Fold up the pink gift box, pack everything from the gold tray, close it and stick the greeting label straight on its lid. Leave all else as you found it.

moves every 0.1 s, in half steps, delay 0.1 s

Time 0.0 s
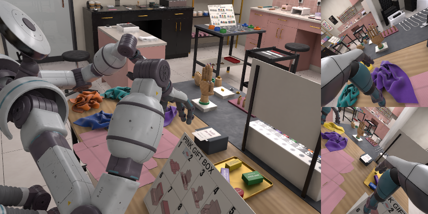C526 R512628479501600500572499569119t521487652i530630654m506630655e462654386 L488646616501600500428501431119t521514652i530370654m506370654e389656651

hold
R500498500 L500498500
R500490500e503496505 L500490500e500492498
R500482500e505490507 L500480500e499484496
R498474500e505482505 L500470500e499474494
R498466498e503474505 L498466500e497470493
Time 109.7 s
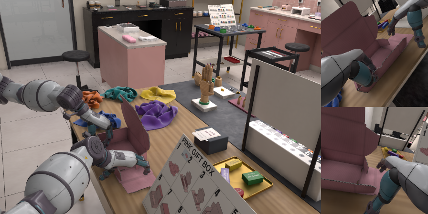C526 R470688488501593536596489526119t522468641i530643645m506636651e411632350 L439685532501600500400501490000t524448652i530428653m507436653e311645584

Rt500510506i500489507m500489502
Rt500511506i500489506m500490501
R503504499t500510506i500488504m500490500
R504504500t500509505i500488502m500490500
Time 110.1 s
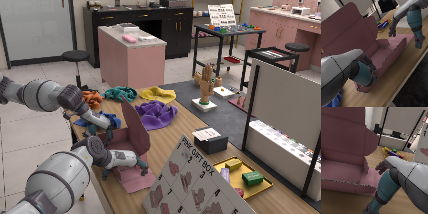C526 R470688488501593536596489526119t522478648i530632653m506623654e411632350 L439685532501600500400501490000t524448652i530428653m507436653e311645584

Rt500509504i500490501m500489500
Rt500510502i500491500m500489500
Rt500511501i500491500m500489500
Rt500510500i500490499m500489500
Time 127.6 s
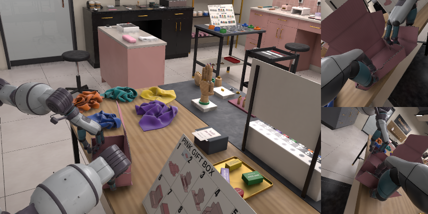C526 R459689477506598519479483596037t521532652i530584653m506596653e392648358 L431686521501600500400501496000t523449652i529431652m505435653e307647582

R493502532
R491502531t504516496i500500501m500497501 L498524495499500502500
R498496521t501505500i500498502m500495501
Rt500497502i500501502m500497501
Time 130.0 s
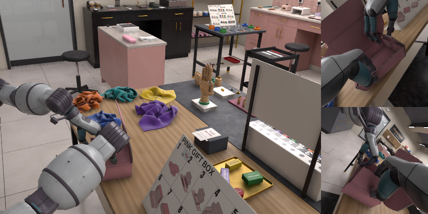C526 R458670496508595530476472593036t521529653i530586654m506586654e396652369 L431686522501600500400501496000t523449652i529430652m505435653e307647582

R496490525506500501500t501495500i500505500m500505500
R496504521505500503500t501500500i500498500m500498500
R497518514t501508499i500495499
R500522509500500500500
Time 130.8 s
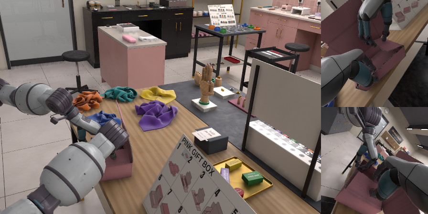C526 R456671502508594533476470592031t521532652i530583653m506586654e396653373 L431686522501600500400501496000t523448652i529430652m505435653e307647582

Rt501506499i500497500m500498500
R505504498508500502500t501507499i500496499m500497500
R510508489522502505500t501507499i500496499m500497500
R513510482527502505500t501507499i500496499m500497499 L498522495
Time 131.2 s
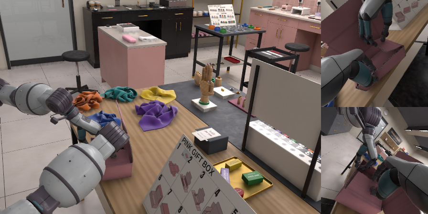C526 R457671501507593537476466591022t522538651i530579653m506583654e396654373 L431686522501600500400501496000t523449652i529430652m505435653e307647582

R511510483t500506499i500496500m500497500
R509508491493500496500t500505499i500496499m500496499
R504508500471500492500t500504499i500495499e537488503
R502506505458500490500t500505499i500495499m500496499e555484515
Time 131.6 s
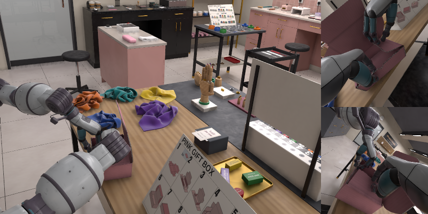C526 R458672499508591540476463590009t523547650i530574652m506579653e392654370 L431686522501600500400501496000t523449652i529430652m505435653e307647582

R502504505452500489500t500505499i500495500m500497500
R503506504452500489500t500505499i500496500m500496500
R503508499454500490500t500506499i500495499m500496500
R503508495462500492500t500503499i500497499e545490536
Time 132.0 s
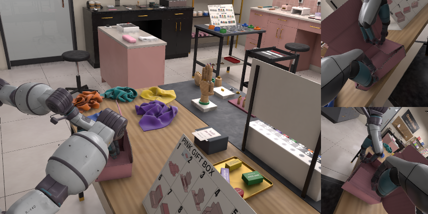C526 R458674498516598507475497597000t523552649i530569652m506575653e405650375 L431686522501600500400501496000t523449652i529430652m505435653e307647582

R505504491474500494500t500495502i500504501m500503501
R505506487492500498500t499487504i500509503m500506502
R506508483510500503500t499481504i500515503m500510502
R508516479526498506500t499488503i500510503m500504501
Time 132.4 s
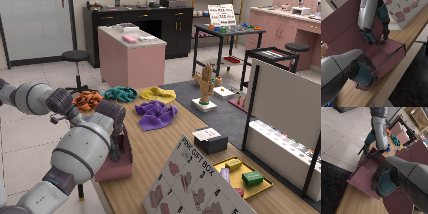C526 R459674495520598493475512596009t522545651i530573653m506577654e411648379 L431686522501600500400501496000t523449652i529430652m505435653e307647582

R507522477544500511500t500491501i500511501m500505500
R508530479542500510500t500498500i500505501m500500501
R508538488t500496500i500507500m500504500
R504540500498500499500t500499500i500503500m500501500
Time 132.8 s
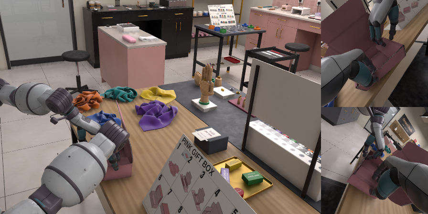C526 R460679492513597518475486596028t521534653i530584655m506582655e401649369 L431686522501600500400501496000t523448652i529430652m505435653e307647582

R503542504480500495500t500497501i500503500m500503500
R503538504470500494500t500502500i500499500m500500501e520504528
R501532503468500493500t501507499i500494499m500497500
R500524500474500494500
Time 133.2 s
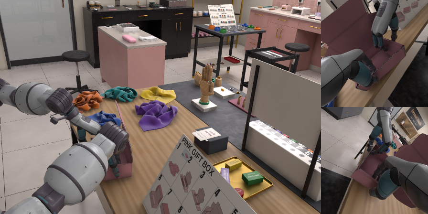C526 R460686492517599504474501597033t521533653i530587655m506585655e402650371 L431686522501600500400501496000t523449652i529430652m505435653e307647582

R498516495486500497500m500497499
R499510493t500503499i500496499m500498499
R505506494
R509506496504500502500
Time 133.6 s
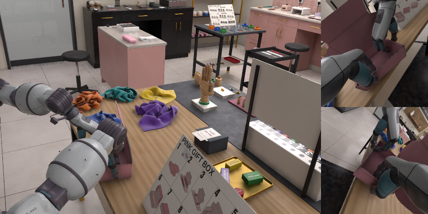C526 R460689491519598495475510596022t522540652i530583654m506582654e404650374 L431686521501600500400501496000t524448652i529430652m505435653e307647582

R509504496512502504500 L498522499
R507504495518502505500i500497500
R506502492521500504500
R506502492524500505500t500502500i500496500
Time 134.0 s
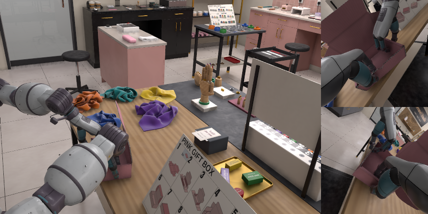C526 R460689491516599504475500597022t522540652i530583654m506582654e402650372 L431686521501600500400501496000t524448652i529430652m505435653e307647582

R505502491529500508500t500503500i500495499m500498500
R506502492528500507500t500504499i500494498m500497499
R505502494516502504500t500505499i500493498m500496499
Rt500506499m500495499
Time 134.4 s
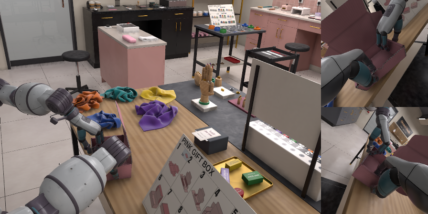C526 R460689490512597521475482595019t522542652i530582654m506582654e397650367 L431686521501600500400501496000t524448652i529430652m505435653e307647582

Rt500506499i500492499
Rt500507498i499491498m500495498
Rt501508498i499490498m500494498
Rt501510497i499489497m500493498
R503498504490500497500t500505499i500494499m500496499
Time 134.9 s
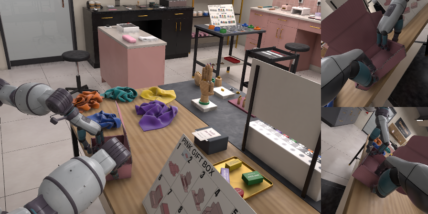C526 R460689490512597522475481595018t522543652i530581655m505581654e395650366 L431686521501600500400501496000t524448652i529430652m505435653e307647582

R498494513471500492500t500501500i501500500m501500500
R497496514458500490500t501500500i501501500m500501500
R498500513462502490500t500500499i500502500m500502500e540502540
R498504504476502495500t500510498i499492498m500496499e520504528
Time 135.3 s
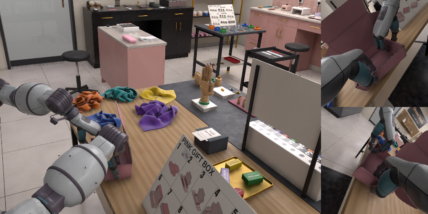C526 R460688491518598501475504597021t522540653i530582655m506581654e402649370 L431686521501600500400501496000t524448652i529430652m505435653e307647582

R496506494t501524492i499482495m501490497
R501502489t504536485i500473491m501486495
R505504491
R506504496504498502500i499475491m500487495
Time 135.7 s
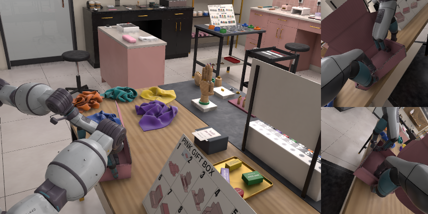C526 R460689490520598494476511597010t522547651i530577654m506577653e404650373 L431686521501600500400501496000t524448652i529430652m505435653e307647582

R502500501513498505500t504527488
R503500499518500505500i499482493
R502500496521500504500t505527488
R502500496524500505500t506528488i500481493m501491497
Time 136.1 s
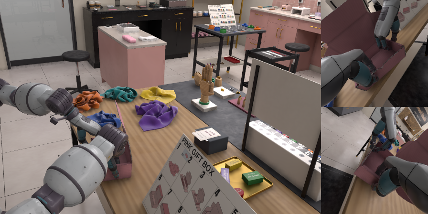C526 R460689489517598503476501597003t521550650i529573653m506574653e402649370 L431686521501600500400501496000t524448652i529430652m505435653e307647582

R503502495529500508500
R503502495528500507500
R503502499516500504500
Rt506526488i500479491m500489494
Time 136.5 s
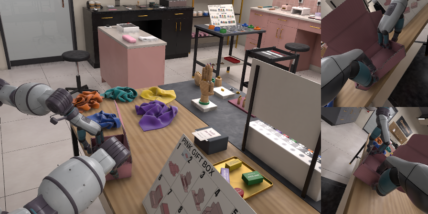C526 R460689489513597522476482595003t521551650i529574654m506575654e396649365 L431686521501600500400501496000t524448652i529430652m505435653e307647582

hold
R501500503
hold
hold
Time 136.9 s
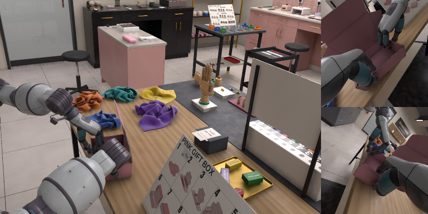C526 R461689489513597522475481595003t521551650i529574654m505575653e396649365 L431686521501600500400501496000t524449652i529430652m505435653e307647582

R501502503t505523490i500482492m501490495 L500516500t501481492i500509496m501505497
R501504503t505517493i500486494m501492496 L498510499t500498500i500501500m500501500
Rt504510496i500490496m501494497 Lt500501500i500499500m500499500
Rt504505499i500493498m500495498 L498506499
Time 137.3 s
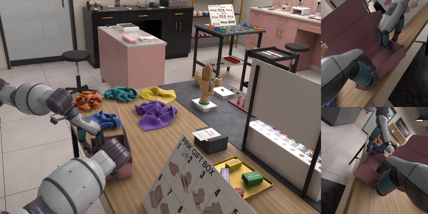C526 R461689489512597522476481595003t521551650i529574654m506576654e396650365 L431686521501600500400501496000t524450653i530429653m505434653e307647582

Rt503503500i500495499m500496498 L499484497t500500499m500499500
Rt503501500i500496499 L500456496t500501500i500499500m500499500
Rt502501500i500497499 L500442496t500504500i500496500m500496500e523490512
Rt502503500i500496499m500496499 L500444491501500498500t499505500m500495500e522492509
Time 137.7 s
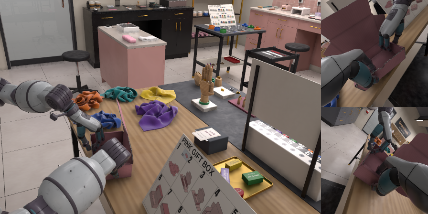C526 R461689490513597522475481595006t522548652i529574654m506575653e396650365 L431680521501600500400501496001t524451653i530427653m505432653e308647582

Rt501503499i500497499 L497452465507494486500t499508500i500493501m500492501e509514478
Rt501503499 L496458437514486473500t498510500i500490501m500490501e498540443
L502478416517482466500t499512501i500487502m501489501e496556415
Rm500498499 L513496408518482464500t499511501i500488501m501489501e497558400
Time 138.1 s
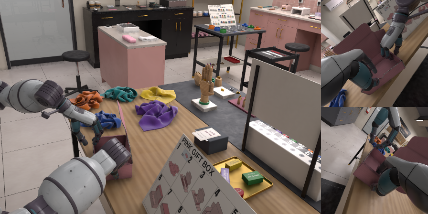C526 R461689490512597522476481595006t522547652i529574654m506574653e396650365 L431670512514599507402514490020t522461653i530418654m505423654e310650578

Rt500503500i500498500 L522512408518482464500e496554393
L527522411519482463500i500498500e496548393
L526540412519482463500e494542396
L524550422515484465500i500502500
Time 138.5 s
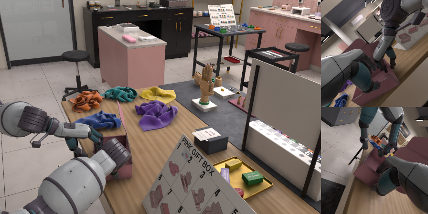C526 R461689489512597522476481595006t522547653i529574654m506574653e396650365 L437672494537590523411542480038t522469654i530409655m506414655e310661556

L514534451510492476500t500501500i500502500
L505514482505498491500i500502500
Li500502500
Li500503500
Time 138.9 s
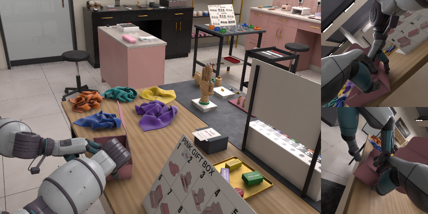C526 R461689489512597522476481595006t522547653i529574654m506574653e396650365 L440677486547583531419555478037t522470654i529411654m506414655e309666543

L500504500
L503510495500506500500
L504518493500510500500
L504518496m500500499
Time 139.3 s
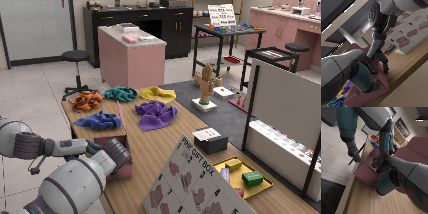C526 R461689489512597522476481595006t522547653i529574654m505574653e396650365 L440678485548582529419555480036t522470654i529414654m506414655e309665544

L503516499
L501516498
R498502499 L501516498m501499500
L503512499
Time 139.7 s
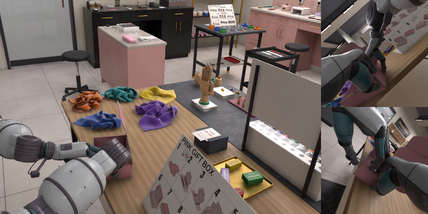C526 R461689489512597522476481595006t522547653i529574654m505574653e396650365 L441681485549582529419555482036t522470654i529414654m505414654e308665545

Lm501499501
hold
Li501501500
hold
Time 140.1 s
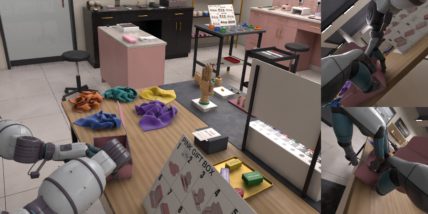C526 R461689489512597523476481595006t522547653i529574654m505574653e396650365 L441681485550582528419556482037t522470654i529413654m506413655e308665545

hold
R500498500t500502500i500499500m500499500 L502510501
R500494500t500501500i500500501m500500501 L502514501
R500484500t500499500i500501500m500501500
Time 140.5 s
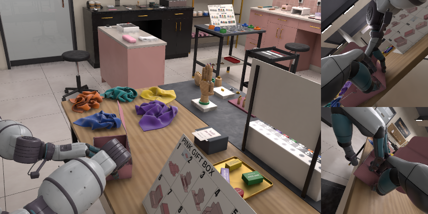C526 R461689489512597522476481595007t522547653i529575655m505575654e396650365 L440681485550582528419556482037t522470654i530412655m506413655e308665545

R500472500
R501456503491502500500t500499499i500501499m500501499 Li500504500
R503448504479504503500t500499500i500501500m500502500 Lm499500500
R505446503474504503500t500494500i500505500m500505500e554486523 Li501505500
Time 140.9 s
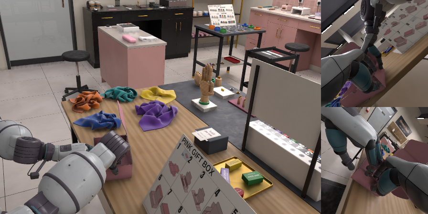C526 R460682489512598518477485596009t522546653i530576654m505576653e398648364 L440682485550582528419556482038t522470654i530411655m506413655e308665545

R506452496474502503500t500488501i500508500m500509501e551486523 L504512502i501506500
R507468481474502503500t500485501i500511500m500512501
R511486470474504503500t500487500i500509500m500510501
R507506477i500505500m500505500 Li500506499
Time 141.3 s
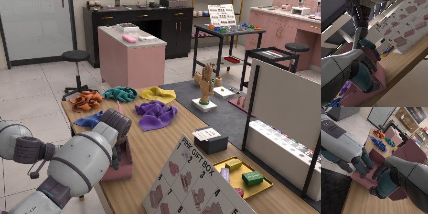C526 R461673486511599498479504598032t522533653i530585655m505586654e409645368 L440681485551582528419556482037t522470654i530412655m505413655e308665545

R505516491495500502500
R503520499m500499500
R502520501 Li500507499
R503520499 Li500507498
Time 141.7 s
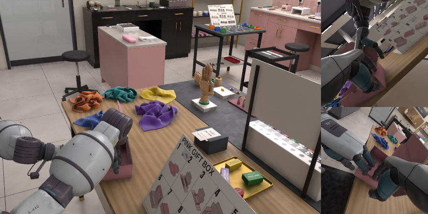C526 R462675484510599494480508598039t521528653i529586654m505589654e411644368 L441682485551581528419556482037t522470654i530412655m505413655e308665545

Li500508498
Ri501504502
Li500509498
Ri501505502 Li500510498
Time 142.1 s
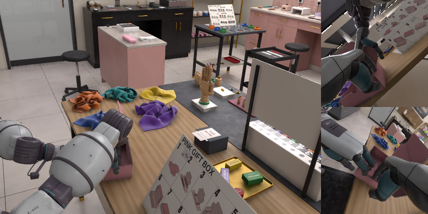C526 R462675484509599495480507598038t521528653i529585654m505589655e410644368 L441682484550582528419556482038t522470654i530411655m505413655e308665545

Ri501506502
hold
R502518496i501507502 Li500511498
hold
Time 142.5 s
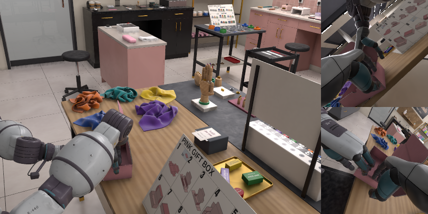C526 R462675484509599495480507598039t521528653i530586654m505589655e410644368 L441682485550582528419556482037t522470654i530412655m505413655e308665545

R502514496i501507501 L504508502i501512498
R501488498i501507501 L500494504e507498508
R502462496496500498500i501507501 L495476509
R501452489504510497500i500501500 L483456529
